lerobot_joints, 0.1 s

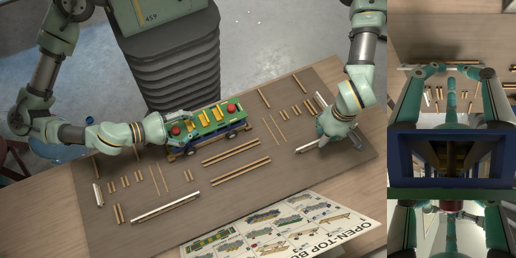R joints 31 50 -49 121 -87 51 53, 374 -48 141, 2 94 -33, -87 18 46, 38, tips 0 -33 146, 26 18 146, -15 8 142. L joints 92 43 -111 81 -109 84 -48, 562 308 72, 0 0 -100, 49 -87 0, 26, tips 0 21 147, 18 -10 147, -18 -11 147. Torso joints 434. Base. Camera 781 -131 914, -44 9 -89, 38 92 -9
{"right_j1.pos": 31.5, "right_j2.pos": 50.5, "right_j3.pos": -48.9, "right_j4.pos": 121.3, "right_j5.pos": -87.0, "right_j6.pos": 50.9, "right_j7.pos": 52.6, "right_grip.pos": 27, "right_thumb_x.pos": 0.0, "right_thumb_y.pos": -33.3, "right_thumb_z.pos": 146.2, "right_index_x.pos": 26.1, "right_index_y.pos": 17.5, "right_index_z.pos": 146.5, "right_middle_x.pos": -14.6, "right_middle_y.pos": 7.9, "right_middle_z.pos": 141.5, "left_j1.pos": 92.2, "left_j2.pos": 42.6, "left_j3.pos": -111.0, "left_j4.pos": 80.6, "left_j5.pos": -109.4, "left_j6.pos": 83.9, "left_j7.pos": -47.6, "left_grip.pos": 18, "left_thumb_x.pos": 0.0, "left_thumb_y.pos": 21.2, "left_thumb_z.pos": 146.5, "left_index_x.pos": 18.0, "left_index_y.pos": -10.3, "left_index_z.pos": 146.9, "left_middle_x.pos": -18.4, "left_middle_y.pos": -10.6, "left_middle_z.pos": 146.8, "t1.pos": 433.5, "forward.pos": 0.0, "left.pos": 0.0, "turn_left.pos": 0.0}

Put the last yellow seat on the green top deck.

{"right_j1.pos": 31.4, "right_j2.pos": 50.5, "right_j3.pos": -48.9, "right_j4.pos": 121.3, "right_j5.pos": -87.0, "right_j6.pos": 50.8, "right_j7.pos": 52.6, "right_grip.pos": 31, "right_thumb_x.pos": 0.0, "right_thumb_y.pos": -36.8, "right_thumb_z.pos": 146.2, "right_index_x.pos": 29.7, "right_index_y.pos": 18.5, "right_index_z.pos": 146.5, "right_middle_x.pos": -18.1, "right_middle_y.pos": 10.5, "right_middle_z.pos": 142.0, "left_j1.pos": 89.6, "left_j2.pos": 42.0, "left_j3.pos": -110.8, "left_j4.pos": 79.3, "left_j5.pos": -109.7, "left_j6.pos": 81.6, "left_j7.pos": -47.4, "left_grip.pos": 18, "left_thumb_x.pos": 0.0, "left_thumb_y.pos": 20.6, "left_thumb_z.pos": 146.8, "left_index_x.pos": 18.1, "left_index_y.pos": -10.3, "left_index_z.pos": 147.0, "left_middle_x.pos": -17.9, "left_middle_y.pos": -10.4, "left_middle_z.pos": 147.1, "t1.pos": 433.5, "forward.pos": 0.0, "left.pos": 0.0, "turn_left.pos": 0.0}
